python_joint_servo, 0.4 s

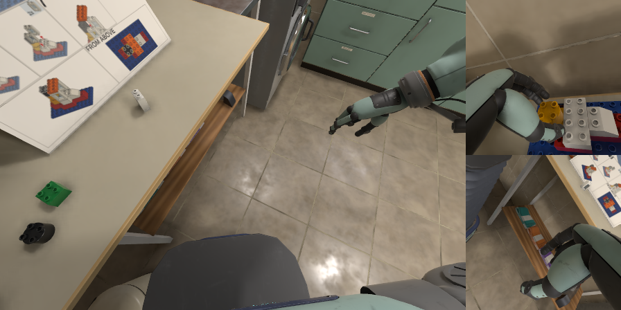R joints 28 111 -20 122 -58 61 99, 399 -300 893, -1 0 -100, 18 98 0, 32, tips 12 9 104, 13 69 105, 5 37 62. L joints 67 116 -60 103 89 -78 138, 496 608 964, 41 -1 -91, -4 -100 -1, 42, tips 13 -12 104, 18 -66 105, 4 -66 105. Torso joints 143. Base. Camera 201 -8 1229, 43 -7 -90, -10 -99 3
right.servo_j([0.486, 1.940, -0.343, 2.124, -1.008, 1.067, 1.734])
right.gripper.move(0.032)
right.move_thumb(0.012, 0.009, 0.104)
right.move_index(0.013, 0.069, 0.105)
right.move_middle(0.005, 0.037, 0.062)
left.servo_j([1.166, 2.033, -1.043, 1.793, 1.550, -1.358, 2.411])
left.gripper.move(0.042)
left.move_thumb(0.013, -0.012, 0.104)
left.move_index(0.018, -0.066, 0.105)
left.move_middle(0.004, -0.066, 0.105)
torso.move(0.143)
base.move(0.000, 0.000, 0.000)

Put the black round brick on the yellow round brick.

right.servo_j([0.485, 1.941, -0.344, 2.124, -1.006, 1.066, 1.733])
right.gripper.move(0.031)
right.move_thumb(0.012, 0.008, 0.104)
left.servo_j([1.213, 2.051, -0.970, 1.747, 1.660, -1.444, 2.297])
left.gripper.move(0.057)
left.move_thumb(0.013, -0.005, 0.104)
left.move_index(0.018, -0.074, 0.105)
left.move_middle(0.004, -0.074, 0.105)
